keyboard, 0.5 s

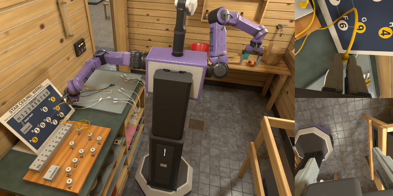R 703 662 1243, 0 100 0, 97 0 -23, 94. L -501 829 1015, -45 83 33, -57 -55 61, 10. Base. Camera 1023, 0 62 79, 100 -1 0

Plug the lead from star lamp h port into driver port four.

L> d2 f9 s131 k23 e15 j14 x10
